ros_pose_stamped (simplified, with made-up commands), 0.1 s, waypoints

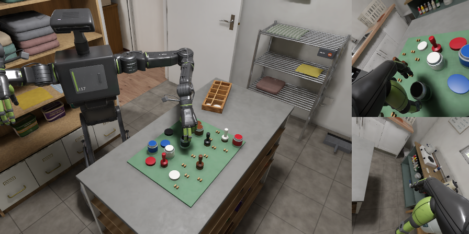R 411 -271 381, 0 0 -100, 100 0 0, 96, tips 15 -12 123, 21 106 124, 4 106 125, -13 107 122, -28 104 102. L 446 398 91, 0 0 -100, -99 15 0, 67, tips 15 -6 124, 24 -88 125, 6 -87 125, -10 -40 66, -21 -39 60. Base. Camera 1272 53 908, -74 26 -62, 34 94 0
right_pose: {position: {x: 0.4112, y: -0.2709, z: 0.3807}, orientation: {x: -0.707, y: -0.707, z: 0.001, w: 0.001}}
right_gripper: {position: 0.0960}
right_thumb: {thumb_x: 0.0149, thumb_y: -0.0120, thumb_z: 0.1231}
right_index: {index_x: 0.0211, index_y: 0.1056, index_z: 0.1242}
right_middle: {middle_x: 0.0039, middle_y: 0.1063, middle_z: 0.1253}
right_ring: {ring_x: -0.0125, ring_y: 0.1067, ring_z: 0.1216}
right_little: {little_x: -0.0281, little_y: 0.1044, little_z: 0.1022}
left_pose: {position: {x: 0.4456, y: 0.3980, z: 0.0907}, orientation: {x: -0.650, y: 0.760, z: 0.002, w: 0.001}}
left_gripper: {position: 0.0666}
left_thumb: {thumb_x: 0.0148, thumb_y: -0.0058, thumb_z: 0.1241}
left_index: {index_x: 0.0239, index_y: -0.0876, index_z: 0.1253}
left_middle: {middle_x: 0.0064, middle_y: -0.0874, middle_z: 0.1251}
left_ring: {ring_x: -0.0097, ring_y: -0.0402, ring_z: 0.0659}
left_little: {little_x: -0.0215, little_y: -0.0387, little_z: 0.0598}
base: {forward: 0.0000, left: 0.0000, turn_left: 0.000}

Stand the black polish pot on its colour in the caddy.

right_pose: {position: {x: 0.4114, y: -0.2708, z: 0.3806}, orientation: {x: -0.707, y: -0.707, z: 0.001, w: 0.001}}
left_pose: {position: {x: 0.4449, y: 0.3991, z: 0.0903}, orientation: {x: -0.650, y: 0.760, z: 0.002, w: 0.001}}
left_gripper: {position: 0.0654}
left_thumb: {thumb_x: 0.0149, thumb_y: -0.0057, thumb_z: 0.1239}
left_index: {index_x: 0.0237, index_y: -0.0872, index_z: 0.1251}
left_middle: {middle_x: 0.0064, middle_y: -0.0870, middle_z: 0.1253}
left_ring: {ring_x: -0.0098, ring_y: -0.0393, ring_z: 0.0654}
left_little: {little_x: -0.0212, little_y: -0.0385, little_z: 0.0591}
base: {forward: 0.0000, left: -0.0001, turn_left: 0.000}
